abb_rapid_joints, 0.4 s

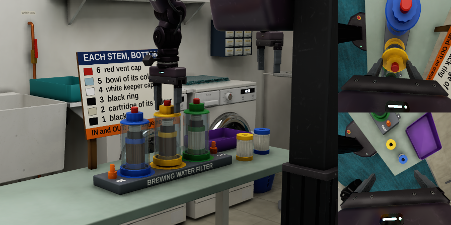R joints 30 94 -36 123 -83 -1 59, 335 -400 1086, 0 0 -100, 88 -47 0, 110. L joints 106 -1 -132 98 -46 10 -80, 412 -9 986, 0 0 -100, 100 6 0, 66. Torso joints 891. Base. Camera -693 1011 1218, 72 -67 -16, -68 -73 0
T_ROB_R: MoveAbsJ [29.5,94.3,-36.1,123.0,-82.5,-0.6,58.6], vmax, fine, tool0;
T_ROB_R: g_MoveTo 110.0;
T_ROB_L: MoveAbsJ [105.6,-0.8,-132.1,97.7,-46.3,10.0,-79.9], vmax, fine, tool0;
T_ROB_L: g_MoveTo 65.5;
Set_torso [891.2];
Set_base [0.0,0.0,0.0];

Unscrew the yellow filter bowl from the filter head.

T_ROB_R: MoveAbsJ [29.5,94.3,-36.1,123.1,-82.6,-0.6,58.6], vmax, fine, tool0;
T_ROB_L: MoveAbsJ [105.6,-0.8,-132.0,97.6,-46.5,10.1,-116.9], vmax, fine, tool0;
Set_base [0.1,0.1,0.0];
